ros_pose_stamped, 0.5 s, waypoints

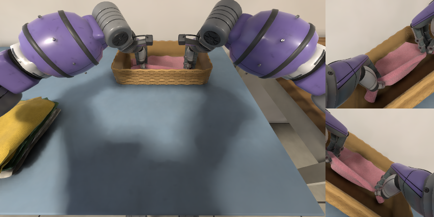R 648 -99 35, 8 6 -100, 100 5 9, 0, tips 16 37 125, 22 49 125, 2 47 124, -12 47 122. L 653 71 32, 8 -10 -99, -99 11 -9, 1, tips 14 -34 125, 17 -50 125, 3 -49 126, -13 -47 121. Base. Head 0 52. Camera 207 0 324, 62 0 -79, 0 -100 0
right_pose: {position: {x: 0.6481, y: -0.0994, z: 0.0354}, orientation: {x: 0.687, y: 0.725, z: 0.049, w: 0.011}}
right_gripper: {position: 0.0000}
right_thumb: {thumb_x: 0.0157, thumb_y: 0.0366, thumb_z: 0.1250}
right_index: {index_x: 0.0219, index_y: 0.0493, index_z: 0.1254}
right_middle: {middle_x: 0.0025, middle_y: 0.0466, middle_z: 0.1243}
right_ring: {ring_x: -0.0123, ring_y: 0.0468, ring_z: 0.1219}
left_pose: {position: {x: 0.6533, y: 0.0713, z: 0.0320}, orientation: {x: 0.664, y: -0.745, z: 0.063, w: 0.002}}
left_gripper: {position: 0.0007}
left_thumb: {thumb_x: 0.0136, thumb_y: -0.0337, thumb_z: 0.1253}
left_index: {index_x: 0.0172, index_y: -0.0496, index_z: 0.1251}
left_middle: {middle_x: 0.0032, middle_y: -0.0492, middle_z: 0.1263}
left_ring: {ring_x: -0.0127, ring_y: -0.0470, ring_z: 0.1215}
base: {forward: 0.0000, left: 0.0000, turn_left: 0.000}
head: {pan: -0.001, tilt: 0.907}

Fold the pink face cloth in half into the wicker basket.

right_pose: {position: {x: 0.6488, y: -0.0995, z: 0.0351}, orientation: {x: 0.687, y: 0.725, z: 0.047, w: 0.010}}
right_gripper: {position: 0.0316}
right_thumb: {thumb_x: 0.0145, thumb_y: 0.0184, thumb_z: 0.1248}
right_index: {index_x: 0.0218, index_y: 0.0739, index_z: 0.1261}
right_middle: {middle_x: 0.0034, middle_y: 0.0737, middle_z: 0.1258}
right_ring: {ring_x: -0.0143, ring_y: 0.0769, ring_z: 0.1225}
left_pose: {position: {x: 0.6536, y: 0.0706, z: 0.0313}, orientation: {x: 0.664, y: -0.745, z: 0.063, w: 0.003}}
left_gripper: {position: 0.0349}
left_thumb: {thumb_x: 0.0149, thumb_y: -0.0174, thumb_z: 0.1243}
left_index: {index_x: 0.0205, index_y: -0.0755, index_z: 0.1258}
left_middle: {middle_x: 0.0042, middle_y: -0.0733, middle_z: 0.1262}
left_ring: {ring_x: -0.0138, ring_y: -0.0772, ring_z: 0.1230}
base: {forward: -0.0004, left: -0.0004, turn_left: 0.000}
